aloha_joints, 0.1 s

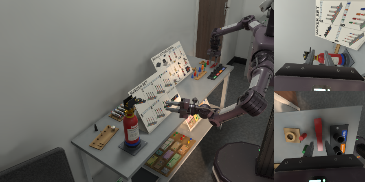R joints 92 73 -123 65 -62 13 10, 423 -592 47, 0 0 -100, -97 25 0, 38. L joints 47 84 -102 113 62 -22 -26, 532 401 227, 100 10 1, 1 2 -100, 32. Torso joints 724. Base. Camera 181 1502 1084, 37 -75 -54, -91 -40 -7
[0.815, 1.464, -1.777, 1.974, 1.088, -0.380, -0.458, 0.29, 1.605, 1.270, -2.143, 1.142, -1.075, 0.223, 0.179, 0.34, 0.724, 0.000, 0.000, 0.000]

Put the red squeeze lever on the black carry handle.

[0.816, 1.464, -1.776, 1.974, 1.087, -0.380, -0.457, 0.29, 1.574, 1.256, -2.142, 1.132, -1.046, 0.230, 0.191, 0.34, 0.724, 0.000, 0.000, 0.000]
